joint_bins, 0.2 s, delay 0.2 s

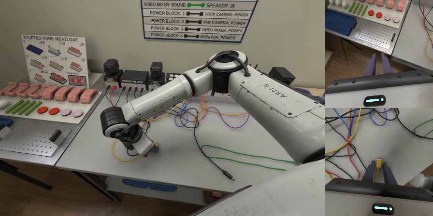R joints 88 11 -106 101 -102 96 163, 406 -91 16, 12 -37 -92, -95 -31 0, 31. L joints 90 86 -83 129 -106 74 45, 452 360 166, 50 0 -87, 0 -100 0, 20. Torso joints 391. Base. Head -22 45. Camera 146 -30 502, 66 -26 -71, -37 -93 0

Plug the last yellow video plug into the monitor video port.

128 128 128 128 128 128 128 0 128 128 128 128 128 128 128 39 128 128 128 128 128 128
